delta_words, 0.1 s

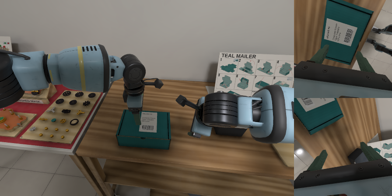R 181 396 343, 5 82 57, 31 -56 77, 100. L -32 405 386, 7 100 6, -3 6 -100, 82. Base. Head 6 40. Camera 1364, 0 64 77, 100 0 0

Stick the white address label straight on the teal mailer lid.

R left 1 tipaway 0 L left 62 up 9 near 11 tipaway 4 ccw 4 open 9 B500500500
